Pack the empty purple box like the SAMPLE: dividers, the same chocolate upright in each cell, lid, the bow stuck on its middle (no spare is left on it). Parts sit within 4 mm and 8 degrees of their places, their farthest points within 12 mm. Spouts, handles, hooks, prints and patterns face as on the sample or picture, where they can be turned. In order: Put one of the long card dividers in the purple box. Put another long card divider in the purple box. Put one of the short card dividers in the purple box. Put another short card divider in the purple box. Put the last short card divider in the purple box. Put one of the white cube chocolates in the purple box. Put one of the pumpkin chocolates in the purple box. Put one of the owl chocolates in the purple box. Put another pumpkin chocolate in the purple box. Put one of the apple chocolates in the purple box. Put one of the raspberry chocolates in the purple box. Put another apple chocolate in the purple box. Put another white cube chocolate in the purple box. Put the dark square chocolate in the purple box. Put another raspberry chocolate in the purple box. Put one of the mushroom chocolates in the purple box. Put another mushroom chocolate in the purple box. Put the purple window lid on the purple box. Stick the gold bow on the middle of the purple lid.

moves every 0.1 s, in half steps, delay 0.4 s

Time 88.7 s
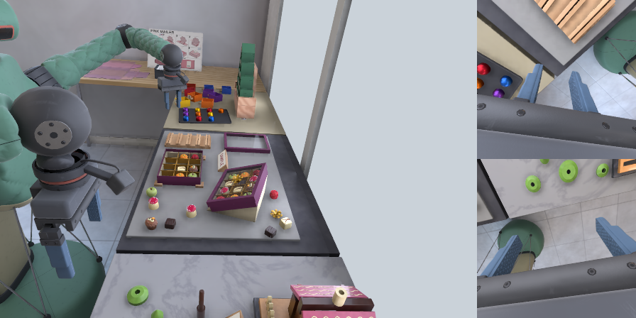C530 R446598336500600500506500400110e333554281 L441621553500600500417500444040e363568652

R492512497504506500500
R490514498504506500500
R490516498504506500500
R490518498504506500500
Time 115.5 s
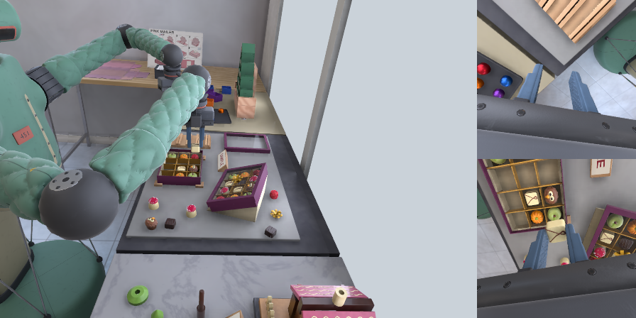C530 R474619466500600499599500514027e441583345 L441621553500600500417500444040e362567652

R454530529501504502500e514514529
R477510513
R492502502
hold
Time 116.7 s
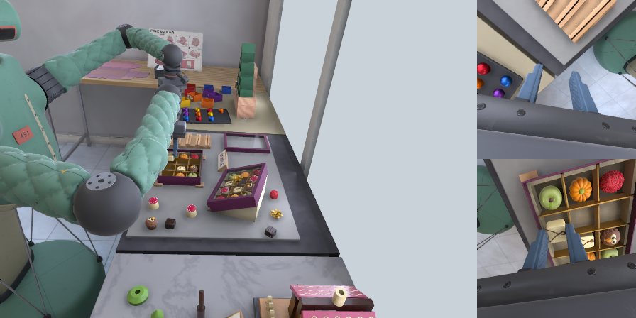C530 R452640481500600500600500506027e448592356 L441621553500600500417500444040e362567652

R497498499500500500500
hold
hold
hold
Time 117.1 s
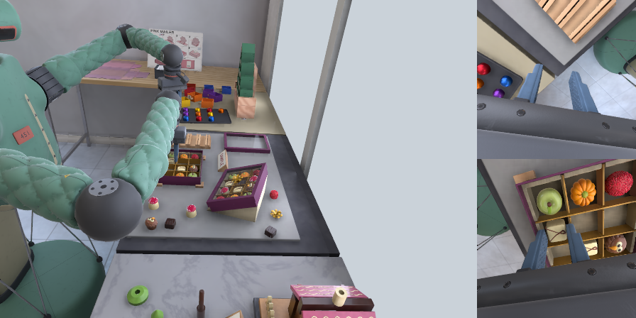C530 R452644481501600500600499506030e448595356 L441621553500600500417500444040e362567652

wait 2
R501494497
R501490497
R501476497
R498466496500498500500
R500464482500490500500
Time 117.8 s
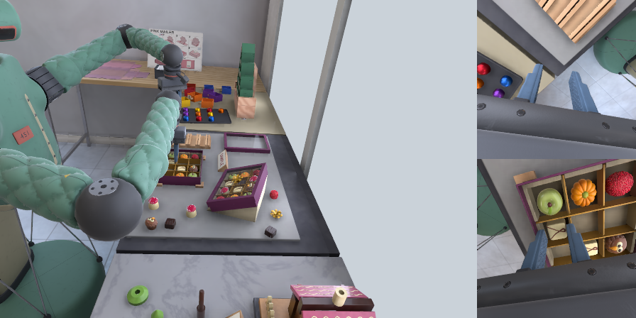C530 R452644482500600500600500506030e448595356 L441621553500600500417500444040e362567652

R505472460500480500505
R512484423500462500500e469500435
R519492391500446500500
R524496369500434500500
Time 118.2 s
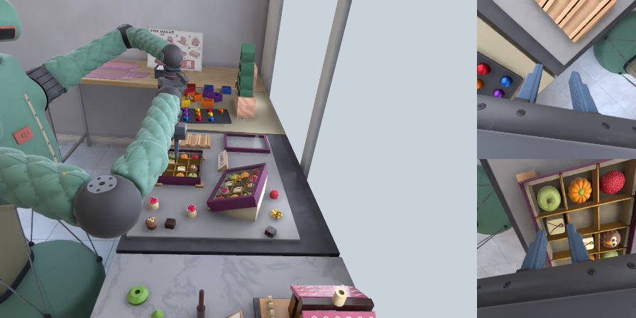C530 R452639481500600500600500507030e448593356 L441621553500600500417500444040e362567652

R524498364500430500500
R527498361500428500500e423518390
R525500362500426500500e417514396
R524506364499428498500e417516405 Le510502497
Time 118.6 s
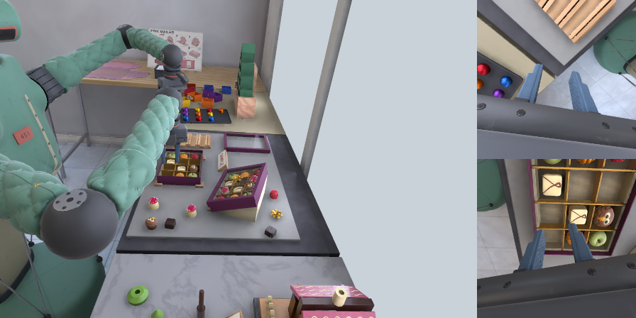C530 R455637464500600500593500537035e441593342 L441621553500600500417500444040e363567651

R525514362499428498500e412522409
R526518364499430498500e416520421
R520532380498438501500e427526435
R516524408498452501500e445518455
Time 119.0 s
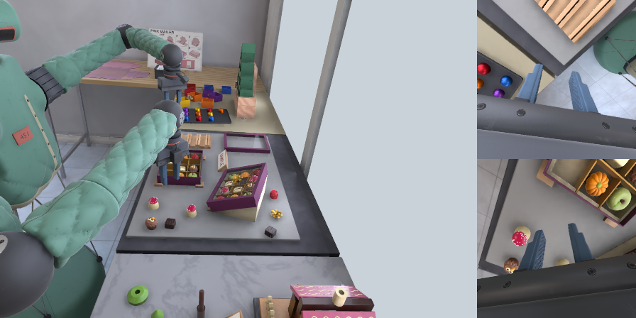C530 R461637436500600501563500578035e425596319 L441621553500600500417500444040e362568652

R509516445500468500500e468510475
R505504473499484498500
hold
hold
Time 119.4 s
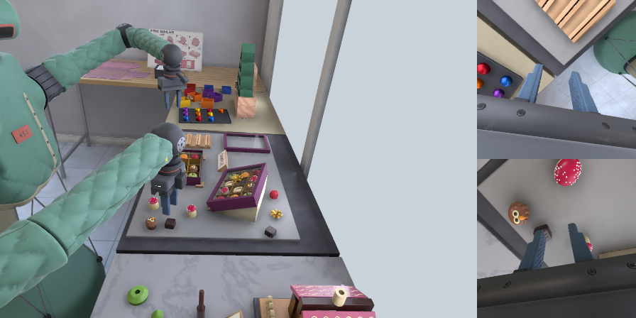C530 R466642410500600500521500598035e406600301 L441621553500600500417500444040e362567652

R498498501500500500500
hold
hold
R498504501
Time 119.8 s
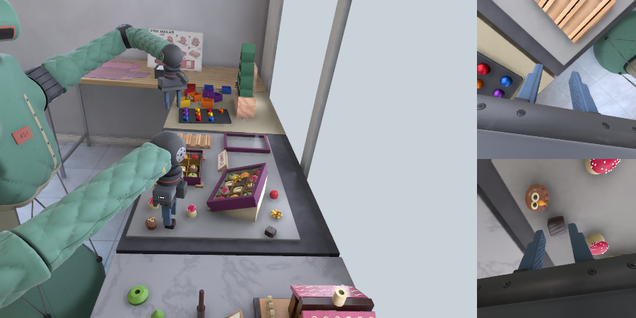C530 R467644404500600500511500599035e401601297 L441621553500600500417500444040e362567652

R498510501500502500500
R498516501
R498514501
R497510499
R497504499500500500490
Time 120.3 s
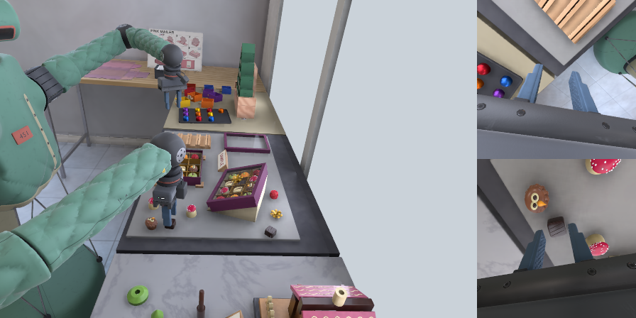C530 R467645404500600500511500599035e401601297 L441621553500600500417500444040e362567652

hold
hold
hold
hold
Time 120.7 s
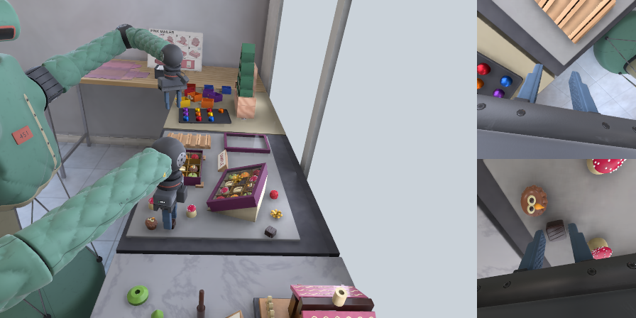C530 R467648404500600500512500599035e401602297 L441621553500600500417500444040e362568652

hold
R497478517500498500500
R497458539
R495434573500496500500
R493420601500494500500e580466566
R491430624500490500500
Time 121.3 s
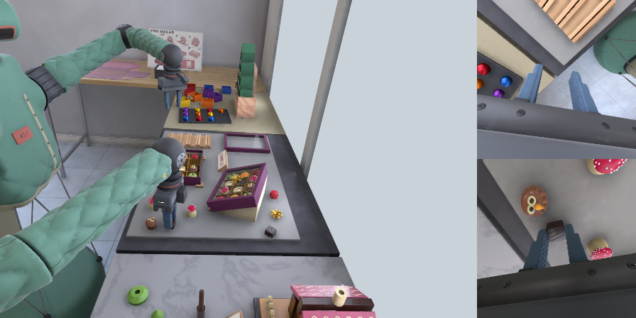C530 R467648405500600500512500599026e401602297 L441621553500600500417500444040e362568652

R491454635500490500500
R490476642500490500500
R488492643500492500500e595490616
R489502640502492499500e586494619
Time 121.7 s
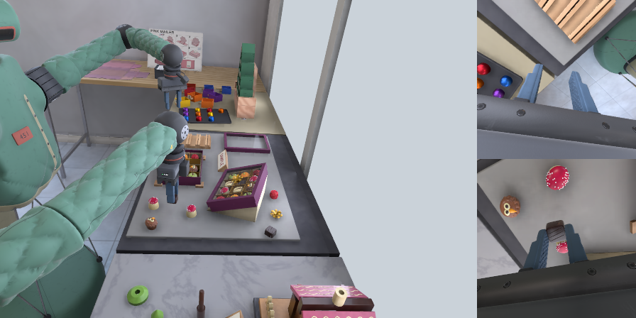C530 R466634421500600500508500600026e412598306 L441621553500600500417500444040e362568652

R489508638502490499500e578500618
R490520631500490500500e571514621
R492524622502492499500e560512616
R492530590502494499500e541516585
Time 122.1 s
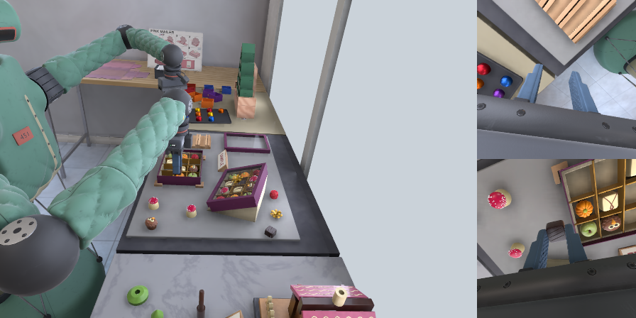C530 R465630450500600499501501600026e431594327 L441621553500600500417500444040e362568652

R495514555e524510555
R497506521
R498500505
hold
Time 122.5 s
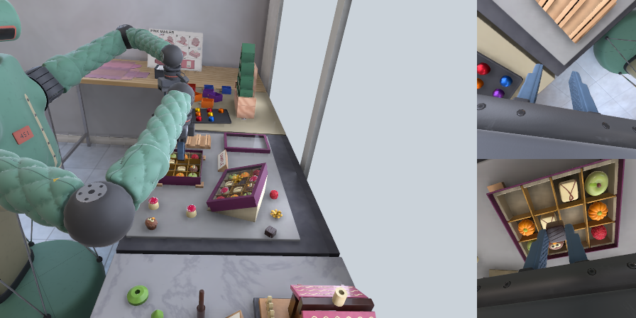C530 R463636477500600499495501600026e446594351 L441621553500600500417500444040e362568652

hold
R499508498
R499520498
R498528496
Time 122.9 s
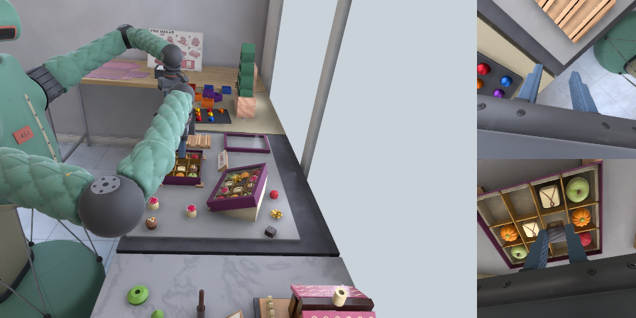C530 R463637482500600500494500600026e448595358 L441621553500600500417500444040e363567652

R498528496
R499518498
R499508498500500500504
hold
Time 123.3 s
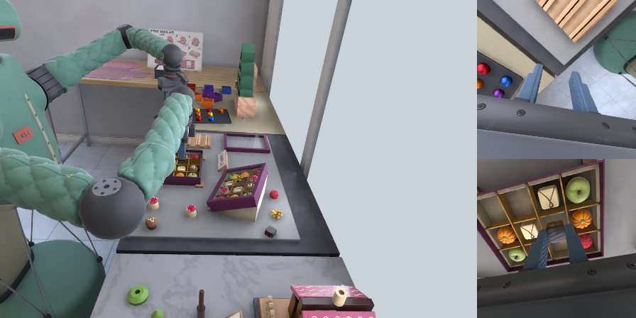C530 R463640482500600500494500600026e449596358 L441621553500600500417500444040e362567652

hold
hold
hold
hold
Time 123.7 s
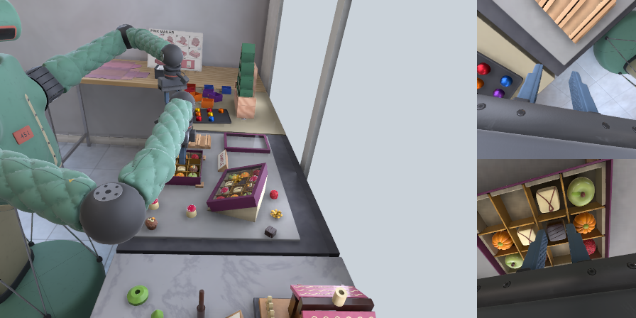C530 R463644482500600500494500600030e449599357 L441621553500600500417500444040e362567652

R497482499
R499462498500502500500
R508428494500512500500
R519402489500526500505e498450501
R541394478500550500500e495442498
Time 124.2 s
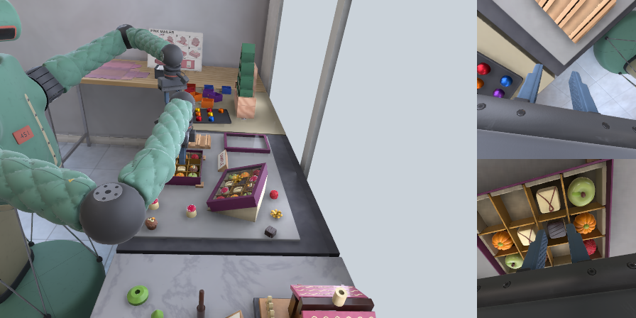C530 R463644482500600500494500600030e448599357 L441621553500600500417500444040e362567652

R561404471500574500500e493448495
R576432464500590500500e493464495
R583460460500600500500e495480494
R588484458499606498500e496488495
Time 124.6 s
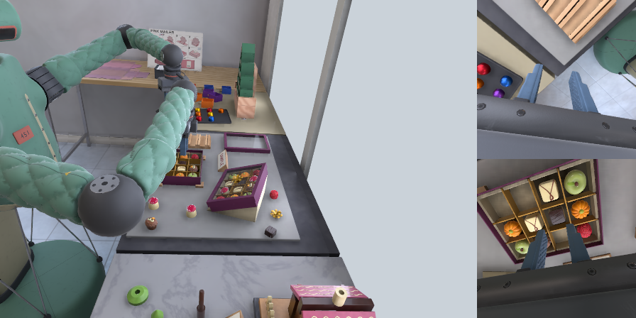C530 R465631481500600500503500600030e448592357 L441621553500600500417500444040e362567652

R587492459499606498500e497494495
R585496459499604498500e500498500
R588498458502606499500e502498504
R587500459502604499500e504500509
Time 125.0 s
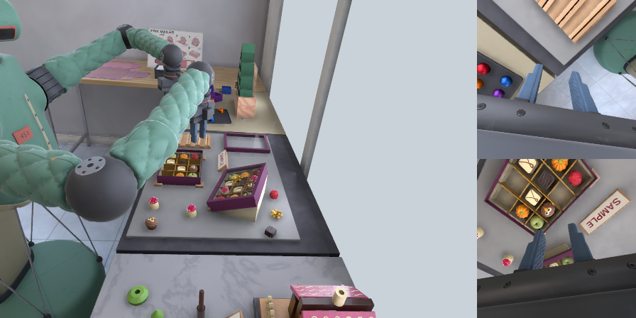C530 R480617475499600500560500580035e446583355 L441621553500600500417500444040e362567652

R588498458499608498500e503494512
R587496459499606498500e507494519
R585496459499604498500e509496523
R585496459500604500500e510498526
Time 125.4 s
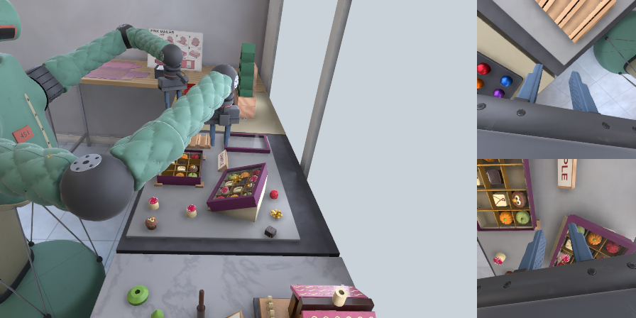C530 R498616467500600500598500518035e445581353 L441621553500600500417500444040e362567652

R587496459500606500500
R588498458499606498500
R583500460499602498500e518504542
R574508465501592497500e516506539
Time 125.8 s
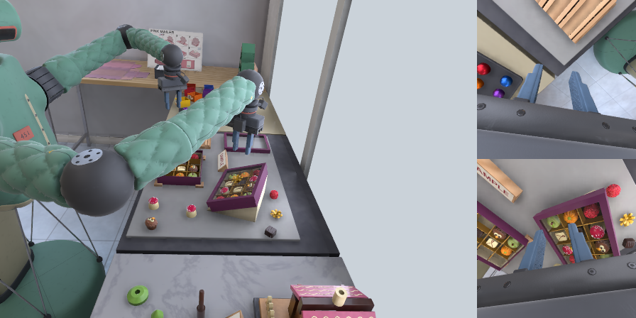C530 R517616458500600500584500445035e445579355 L441621553500600500417500444040e362567652

R561522471501576497500e515510535
R537550480499548498500
R519572489500526500500
R507586497
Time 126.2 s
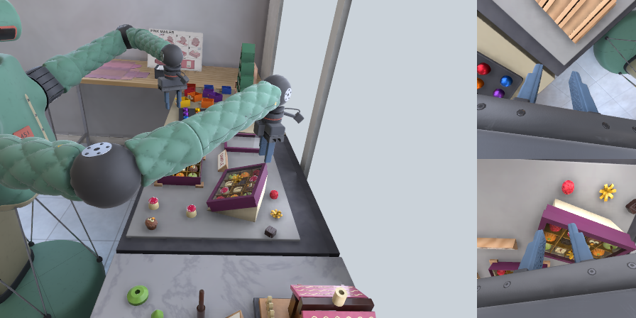C530 R535617450499600500524500403035e447578360 L441621553500600500417500444040e362567652

R501586497
R497566499e506538508
R496540497
R497512499
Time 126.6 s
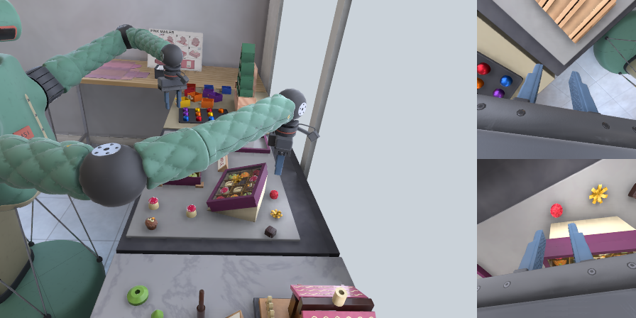C530 R545626446500600500484500401035e449581363 L441621553500600500417500444040e362567652

hold
R497498499
hold
R498498496501502502500
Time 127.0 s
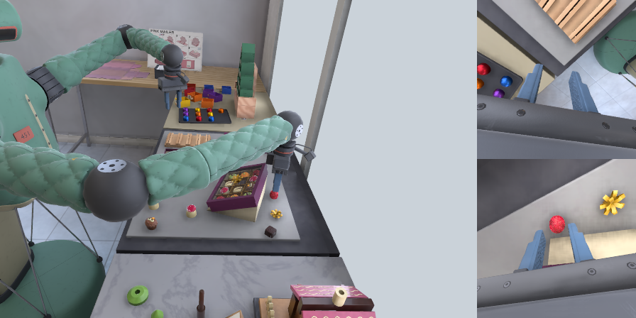C530 R545640446500600500484500401035e449588362 L441621553500600500417500444040e362568652

R498496496503516510500
R496496497505528520500
R497498499508536527500
R498500501508534527500
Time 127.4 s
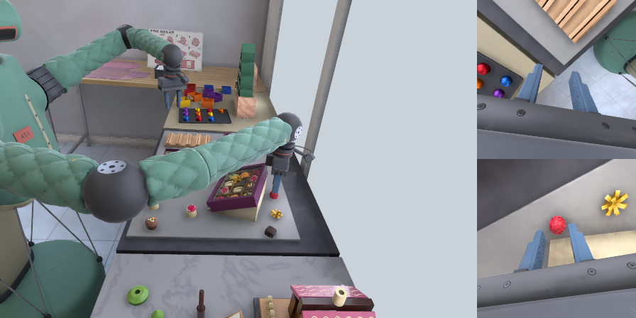C530 R545641446500600500484500401035e449589362 L441621553500600500417500444040e362568652

R499508498506522517500
R497518499
R496526497e505518515
R497526499e507514519
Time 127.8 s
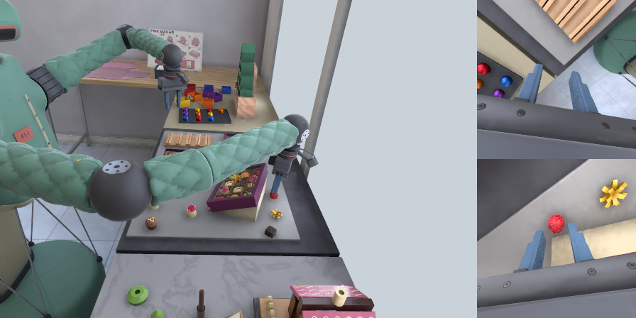C530 R545641446488599504468500405035e451591365 L441621553500600500417500444040e362568652

R499516498
R497508499500500500490
hold
R496496497
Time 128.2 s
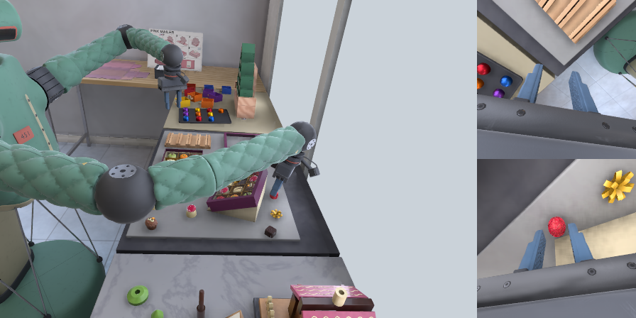C530 R545645446481598508459500409035e452594367 L441621553500600500417500444040e362567652

hold
hold
hold
hold
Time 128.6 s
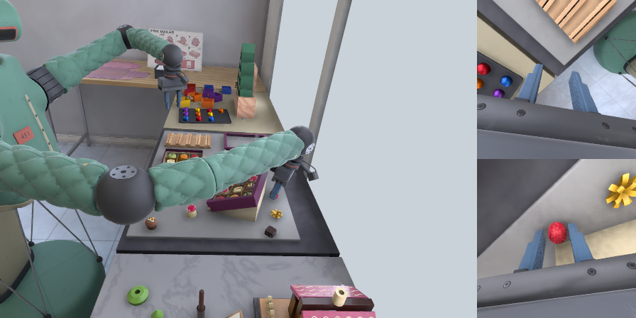C530 R545648446481598508459500409034e452594367 L441621553500600500417500444040e362568652

hold
R499480498
R499458498
R497420499
R496392500e503460525
R497372499e500446529
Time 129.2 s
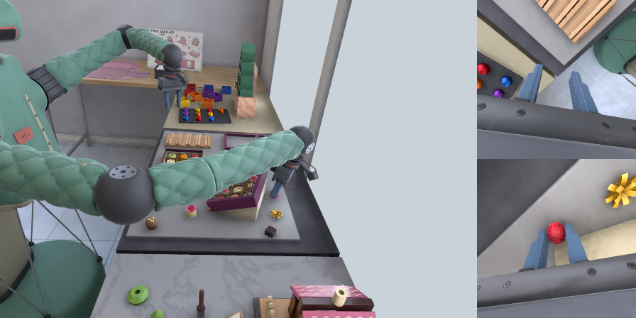C530 R545647446481598508459500409026e452594367 L441621553500600500417500444040e362568652

R493376499e501446530
R478404500500498500500e499462516
R455432504500494500500e496476497
R419466508500488500500e488494466
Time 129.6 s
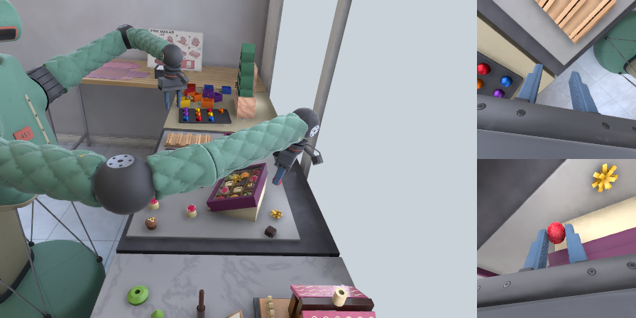C530 R545630446481598508458500409026e451588367 L441621553500600500417500444040e362568652

R385484515501482502500e480504445
R366496516501480502500e477510438
R357498520501478502500e477512442
R355502521501478502500e481516451
